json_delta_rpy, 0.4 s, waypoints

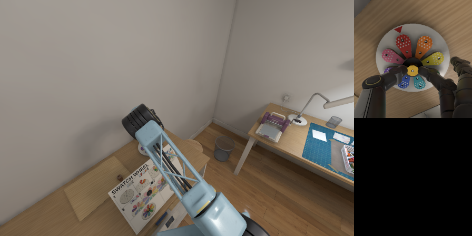R 850 260 857, -1 0 -100, -2 -100 0, 23, tips 0 -25 176, 30 94 176, 0 21 177, -30 95 176. Base. Camera 25 188 1757, 77 -15 -63, -19 -98 0

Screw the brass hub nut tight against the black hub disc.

{"arm": {"position": {"x": -0.1, "y": -0.9, "z": -0.3}, "rotation": {"roll": -0.2, "pitch": 0.0, "yaw": -12.2}, "grip": 0.05, "thumb": {"thumb_x": 0.0, "thumb_y": 16.9, "thumb_z": -6.1}, "index": {"index_x": 0.0, "index_y": 0.1, "index_z": -0.1}, "middle": {"middle_x": 0.0, "middle_y": -23.4, "middle_z": -10.1}, "ring": {"ring_x": 0.0, "ring_y": -0.1, "ring_z": 0.1}}}
